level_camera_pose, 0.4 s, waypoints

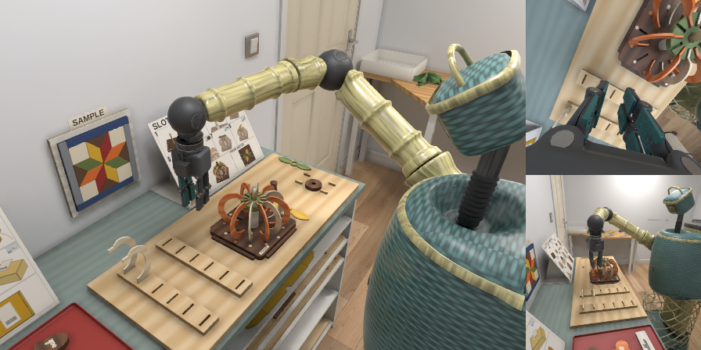R -163 609 826, 0 100 0, 92 0 -38, 28. Camera 803, 1 54 84, 100 -2 0
R459652456500600500592500462028

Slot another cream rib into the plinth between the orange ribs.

R430658427499600500582500443028
